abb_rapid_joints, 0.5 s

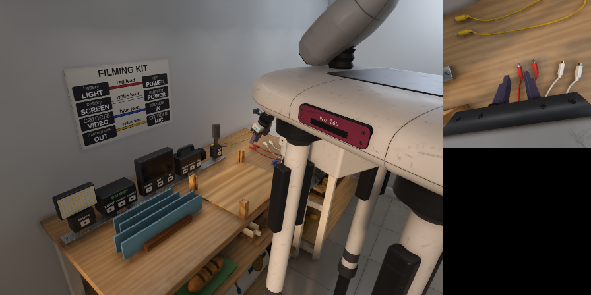R joints 73 86 -81 96 86 -74 2, 810 -199 56, 40 15 -91, 34 -94 0, 28. Torso joints 543. Base. Camera -280 520 606, 82 -40 -42, -43 -90 1
MoveAbsJ [73.1,86.1,-81.4,95.9,86.0,-73.8,2.5], vmax, fine, tool0;
g_MoveTo 28.4;
Set_torso [542.7];
Set_base [0.0,0.0,0.0];

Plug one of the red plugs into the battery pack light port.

MoveAbsJ [71.5,83.6,-82.9,92.8,84.2,-72.2,-0.2], vmax, fine, tool0;
Set_base [0.0,-0.2,0.0];
